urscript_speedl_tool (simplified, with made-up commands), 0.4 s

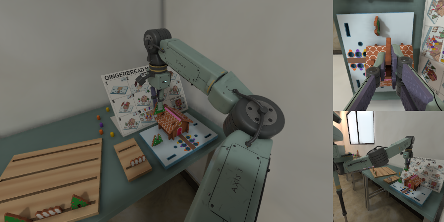R -32 342 527, -1 100 -1, -54 0 84, 7. Base. Camera 538, 0 57 82, 100 0 0

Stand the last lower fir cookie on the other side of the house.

speedl(in_tool([-0.245, -0.019, -0.006, -0.01, 0.00, -0.03]), a=5)
rq_move(255)
set_base([0.000, 0.000, 0.000])
